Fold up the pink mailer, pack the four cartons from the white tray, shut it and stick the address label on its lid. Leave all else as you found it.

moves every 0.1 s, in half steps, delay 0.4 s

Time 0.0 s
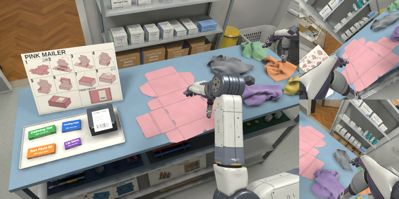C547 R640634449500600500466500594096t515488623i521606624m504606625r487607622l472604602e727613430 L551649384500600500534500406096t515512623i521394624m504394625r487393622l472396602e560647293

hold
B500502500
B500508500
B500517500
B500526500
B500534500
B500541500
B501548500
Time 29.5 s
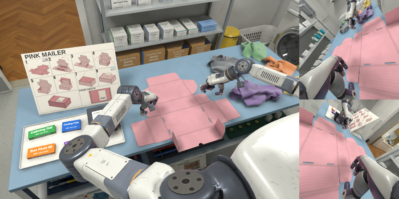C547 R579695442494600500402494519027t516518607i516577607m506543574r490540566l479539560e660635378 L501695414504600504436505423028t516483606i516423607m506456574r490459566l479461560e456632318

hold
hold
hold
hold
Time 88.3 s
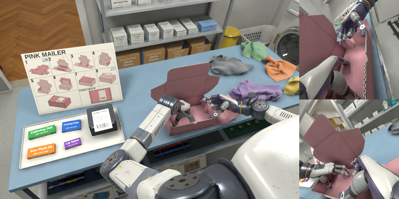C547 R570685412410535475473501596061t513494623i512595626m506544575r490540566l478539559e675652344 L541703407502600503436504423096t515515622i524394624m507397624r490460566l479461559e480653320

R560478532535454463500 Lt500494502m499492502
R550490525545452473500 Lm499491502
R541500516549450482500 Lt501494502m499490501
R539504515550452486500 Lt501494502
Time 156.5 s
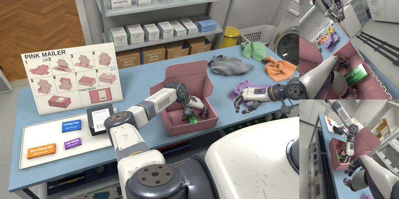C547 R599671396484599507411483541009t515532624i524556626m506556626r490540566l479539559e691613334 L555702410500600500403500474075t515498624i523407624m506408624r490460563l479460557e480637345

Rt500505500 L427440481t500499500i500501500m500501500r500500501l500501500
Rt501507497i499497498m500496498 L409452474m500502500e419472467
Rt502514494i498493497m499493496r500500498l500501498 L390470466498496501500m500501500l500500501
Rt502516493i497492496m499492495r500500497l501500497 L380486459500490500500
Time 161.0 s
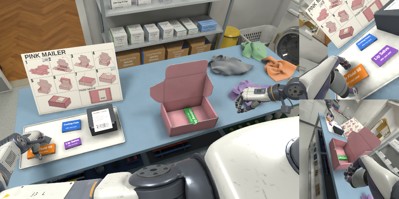C547 R599671396484599507411483541000t515541624i524550625m506550625r490541560l478540555e691612334 L386701363500600499527499404066t515494624i523413625m506413625r490460567l479461560e422610278

hold
Lt500494500i500506500
Lt500495500i500505500m500505500
Lt500496500i500505500
Lt500496500i500504500m500505500
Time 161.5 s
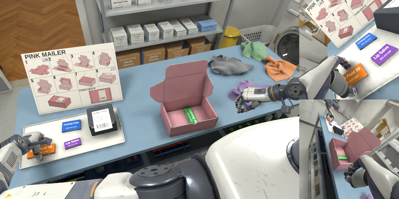C547 R600671396484599507411483541000t515541624i524550625m506550625r490541560l478540555e691612334 L386702363500600500527500404064t515493624i523415625m506413625r490460567l479461560e422610278

L500504500t500496500i500504500m500504500
Lt500496500i500504500m500504500
L500504500500500500500t500496500i500504500m500504500
Lt500496500i500504500m500504500
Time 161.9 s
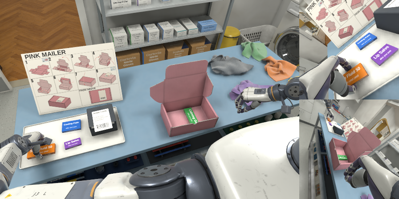C547 R600671396484599507411483541000t515541624i524550625m506550625r490541560l478540555e691612334 L386702363500600500527500404050t515486624i523422625m506419625r490460567l479461560e422610278

Lt500501500i500499500m500504500
Lt500499500i500499500m500499500
Lt500494499i500502500m500501500r500500499l500500499
Lt501488498i500505499m500504499r500500497l500500497
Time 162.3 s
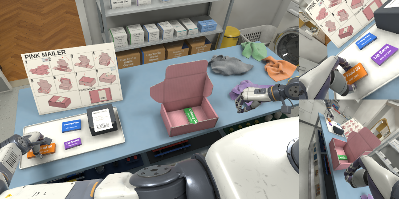C547 R600671396484598507411483541000t515541624i524550625m506550625r490541560l478540555e691612334 L386702363500600500527500404044t515484624i523425625m506424625r490460567l479461560e422610278

L502498499t501485498i499507499m500506499l501500497
L502474499i499508499m500507498r500500497
L501442502i499508499r500500497l501499497
L511410504500504500500t501487498m500507498
L528396506500510500500t501486498r500500497l500500498
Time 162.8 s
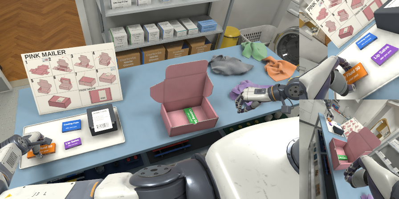C547 R600671396484599507411483541000t515541624i524550625m506550625r490541560l478540555e691612334 L386702363500600500527500404041t515482624i524426625m506426625r490460565l479461558e422610278

L562408515500522500500r500500497l500500498
L598434525500534500500
L624456533499544498500r499499497l500499498
L633468534499548498500
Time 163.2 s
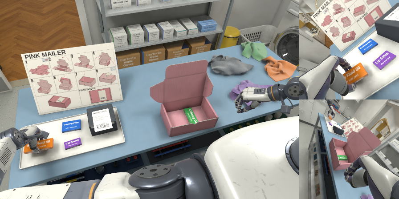C547 R599671396484599507411483541000t515541624i524550625m506550625r490541560l478540555e691613334 L388689363500600500525500403040t515481624i523426625m507426625r491460561l479460555e421604274

L639482536500550497500
L642494536500552497500r500499499l500499499
L642500536499552498500
L639500536500550500500e502530552
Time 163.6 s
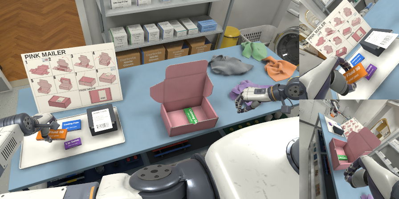C547 R599671396484599507411483541000t515541624i524550625m506550625r490541560l478540555e691612334 L408676368499600500501500400040t515481624i523426625m507426625r490460558l479460552e421598269

L639500536502550499500r500498499e504530558
L641500535502550499500e509536567
L641500535499550498500e515540577
L641500535499550498500e521542585
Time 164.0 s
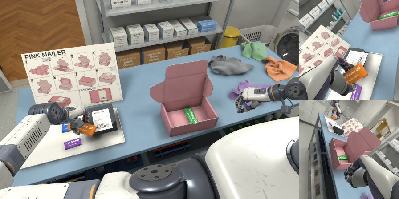C547 R599671396484599507411483541000t515541624i524550625m506550625r490541560l478540555e691613334 L436675375499600499465499406040t515481624i523426625m507426625r490459557l478458551e421602274

L641500535499552498500e528540595
L638500534500550500500
L638500537500546500500
L639502539502544499500
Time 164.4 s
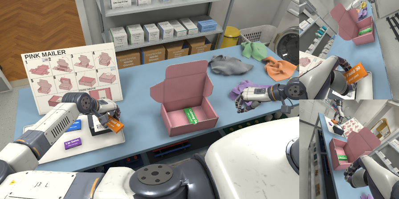C547 R599671396484599507411483541000t515541624i524550625m506550625r490541560l478540555e691613334 L465675382500600500435500424040t515481624i523426625m507426625r490457556l478458551e423609287

L638504544502536499500
L632504549500526500500e574522605
L631506550500522500500e581516601
L625510550500518500500e586514590
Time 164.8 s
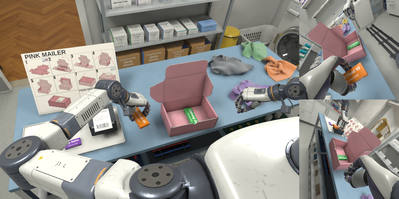C547 R599671396484599507411483541000t515541624i524550625m506550625r490541560l478540555e691613334 L494675390499600499413499451040t515481624i523426625m507426625r490457556l478458551e430617307

L613518541502512499500
L593524532502506499500
L555518515
L521508504
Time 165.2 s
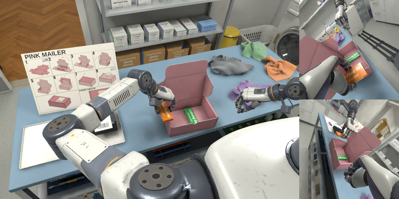C547 R599672396484599507411483541000t515541624i524550625m506550625r490541560l478540555e691613334 L521676400500600500405499469040t515481624i523426625m507426625r490457556l478458551e445623329

hold
hold
hold
hold
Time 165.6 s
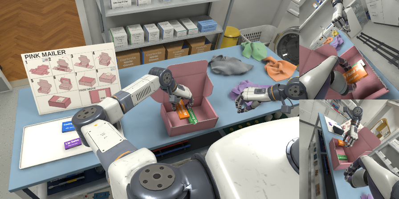C547 R600672396484599507411483541000t515541624i524550625m506550625r490541560l478540555e691613334 L537680405500600500404500474040t515481624i523426625m507426625r490457556l478458551e459626341

L501538502
L500576500
L499594498
L500584500
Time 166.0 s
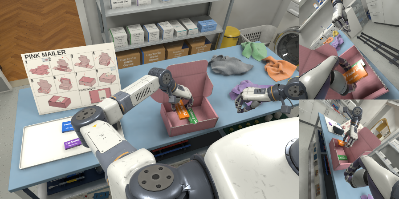C547 R599671396484599507411483541000t515541624i524550625m506550625r490541560l478540555e691613334 L537680405500600500404500473040t515481624i523426625m507426625r490457556l478458551e459627341

L500568500e519522498
L502550499e514514499
L501524502
hold
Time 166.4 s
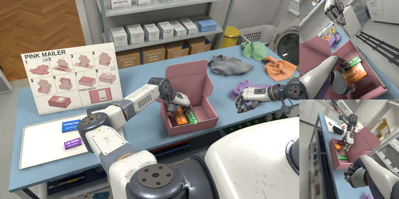C547 R599671396484599507411483541000t515541624i524550625m506550625r490541560l478540555e692613334 L537694405500600500404500473040t515481624i523426625m507426625r490457556l478458551e462632339

hold
hold
Lt500489498i500505499m499505499
Lt500496500i500502500m500502500
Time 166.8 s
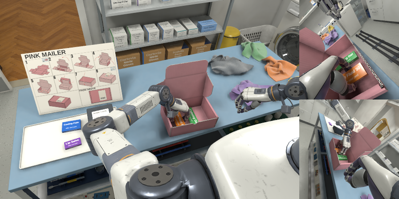C547 R599671396484599507411483541000t515541624i524550625m506550625r490541560l478540555e691613334 L537702405500600500404500473040t515482624i523427625m507426625r490457556l478458551e465636339

Lt500501500i500499500m500499500
Lt500503500i500497500m500497500
Lt500505500i500495500m500495500
Lt500513500i500488500m500488500r500502504l500501501
Lt499514500i500487500m500487500r500501503l501502505
Lt499513500i500488500m500488500r500502507l500501504
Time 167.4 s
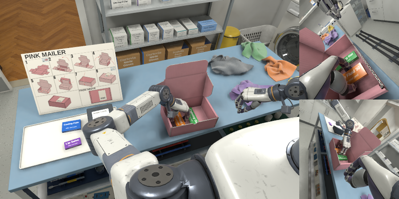C547 R599671396484599507411483541000t515541624i524550625m506550625r490541560l478540555e691613334 L537702405500600500404500473042t515482624i524425625m507425625r490457556l478458551e465636339

Lt499508499i500493499m500492500l500501502
Lt500504499r500500504l500500502
Lt500498500i500501500m500500501r500500503l501501504
Lt501489501i500506501m500504501r500500501l501500502
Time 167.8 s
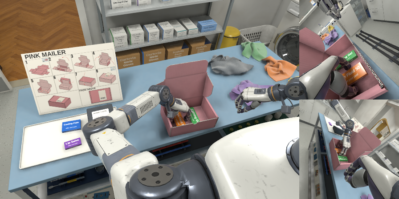C547 R599671396484599507411483541000t515541624i524550625m506550625r490541560l478540555e691613334 L537702405500600500404500473065t515494625i524413625m506414625r490458559l479460554e465636339

Lt501484500i500509501m500507500r500500497l500500498
Lt501484500i500508501m500508500r500500497l501500497
L499500498t501486499i500507500m500507499r500500497l501499498
L499478498t500494500i500504500m500502500r500500497l501499498
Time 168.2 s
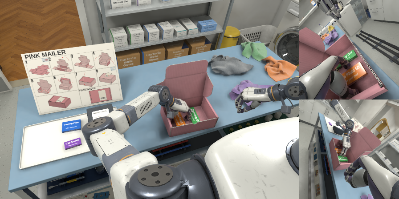C547 R599671396484599507411483541000t515541624i524550625m506550625r490541560l478540555e691613334 L537702405501600501404501473072t515497624i524409625m506411625r490459565l479461558e465636338

L497448500t500502500i500501499m500498500l500500498
L496414501t499513501i500494500m500494501r500500505l500501504
L489398496l500501505
L464400490
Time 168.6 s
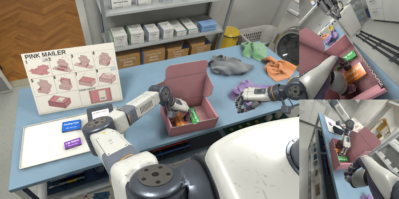C547 R599671396484599507411483541000t515541624i524550625m506550625r490541560l478540555e691613334 L537702405500600500404500473046t516481624i524419626m506420624r490459562l479460555e465636339

L438412482l500500502
L404448468498492501500e423466451
L379478455498484501500e410472423
L363494447497478500500e407476403
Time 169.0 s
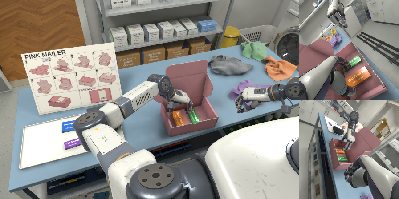C547 R599671396484598507411483541000t515541624i524550625m506550625r490541560l478540555e691613334 L536685405500600501404500473062t515492625i524414626m506415625r490460565l479461558e460630339

L367496449499474498500e420478397
L366498465500464500500e433476400
L362500483500454500500e444470409
L356500498498444501500
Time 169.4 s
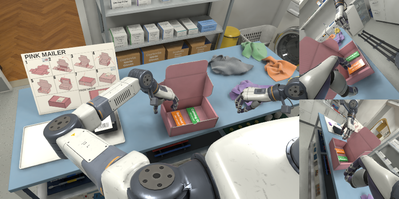C547 R599672396484598507411483541000t515541624i524550625m506550625r490541560l478540555e692613334 L515675397499600500406499466064t515493625i524414626m506414625r490459566l479461560e445623329

L355500506498438501500
L357502508500436500500
L358502507500436500500
L355500506500436500500
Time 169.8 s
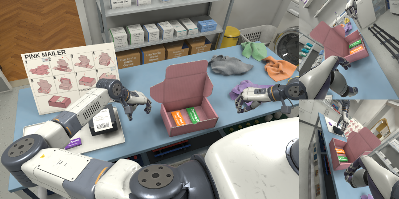C547 R599671396484598507411483541000t515541624i524550625m506550625r490541560l478540555e692613334 L487675391500600500419500441064t515493625i524414626m506414625r490459566l479461560e430618309

L357500508500438500500
L352500509501436502500
L359504508500436503500e495486486
L375516506500444503500e498490497
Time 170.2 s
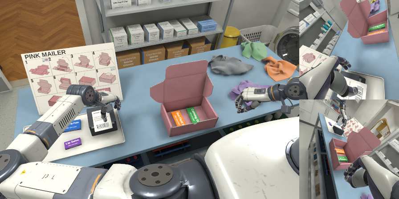C547 R599671396484598507411483541000t515541624i524550625m506550625r490541560l478540555e691613334 L457675392500600500453500412064t515493625i524414626m506414625r490459566l479461560e425613296

L397530507500454500500
L421542506500464500500
L440544504500472503500
L461532502500482503500
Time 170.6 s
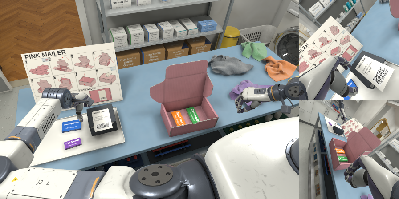C547 R599671396484599507411483541000t515541624i524550625m506550625r490541560l478540555e691613334 L428675394500600500496500400064t515493625i524414626m506414625r490459566l479461560e423610290

L477520503501490502500
L491510502500494500500
L496506501
L497502500
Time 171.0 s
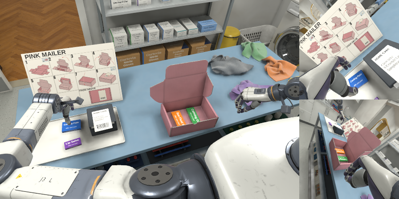C547 R599671396484599507411483541000t515541624i524550625m506550625r490541560l478540555e691613334 L412683395500600500520500402064t515493625i524414626m506414625r490459566l479461560e424611292

hold
hold
L500532503t500504500i500495500m500495500
L501560504501500502500
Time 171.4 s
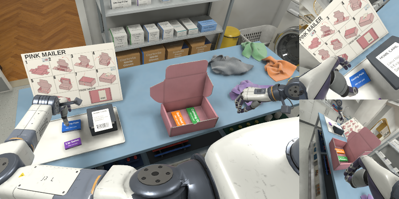C547 R599671396484599507411483541000t515541624i524550625m506550625r490541560l478540555e691613334 L410685395500600500524499403064t515493625i524414626m506414625r490459566l479461560e424613293

L501572504m500496500
L498558504
L500548503
L500540500
L500522500
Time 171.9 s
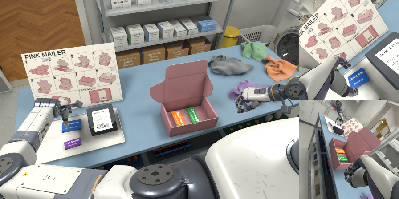C547 R600671396484599507411483541000t515541624i524550625m506550625r490541560l478540555e691613334 L410691395500600500524500403071t515496625i524410626m506410625r490459566l479461560e425615295

L500508500
hold
Lm500499500
Lt501498500i500501500m500502500
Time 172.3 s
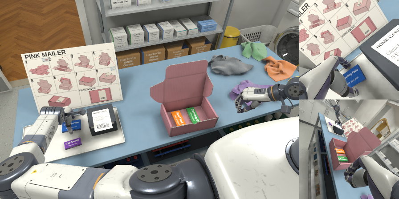C547 R599671396484599507411483541000t515541624i524550625m506550625r490541560l478540555e691613334 L410701396500600500524500403073t515497625i524409626m506409625r490459566l479461560e428620298

Lt501492500i500504500m500505500r500500497l500500498
Lt501487500i500507500m500508499
L500490500t501487500i500507500m500508499r500500497l501500497
L500464500t501487499i500507500m500507499r500500497
L504430502t500489498i500508499m500508499l501499497
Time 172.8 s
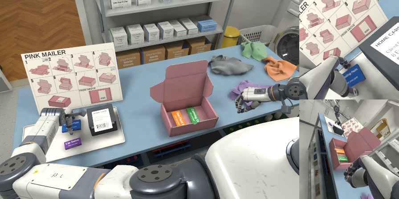C547 R599671396484599507411483541000t515541624i524550625m506550625r490541560l478540555e691613334 L410702396500600500524501403073t515497625i524409626m506409625r490459566l479461560e428621298

L510404500500504500500t500489498i499509499m500509500r500500497
L534402499500516500500t500491498i499509499m500509500r499500497l500500498
L568416496500530500500t499501501i500503501m500502502r499500505l499501505e484458477
L572446495499532498500t499502502i501503501m500503502e491472485
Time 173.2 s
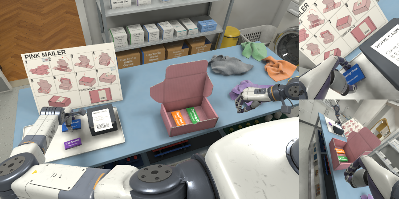C547 R599672396484599507411483541000t515541624i524550625m506550625r490541560l478540555e691613334 L410699396500600500524500403051t516484625i524417626m506419624r491459562l479461557e427620297

L542476498t499501502i501503501m500503501r500500505l500500504
L510498500499506498500t500497501i500506500m500506500
Lt500495500i500506500m500506500
Lt500494500i500507500m500506500
